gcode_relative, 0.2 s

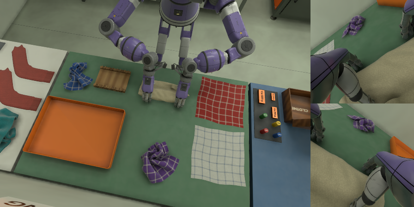R 544 -78 15, -1 3 -100, 100 0 -1, 84, tips 15 -3 124, 21 96 126, 4 96 125, -12 97 122. L 544 87 15, 0 -3 -100, -100 0 0, 85, tips 15 3 124, 21 -97 126, 4 -96 125, -13 -97 121. Base. Camera 992 16 971, -37 -5 -93, -18 98 2

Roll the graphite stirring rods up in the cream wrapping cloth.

T1 G91 G1 X0.1 Y0.0 Z-0.7 A0.0 B0.0 C0.0 S83.9
T2 G91 G1 X-0.2 Y0.0 Z-2.0 A0.0 B0.0 C0.0 S84.7
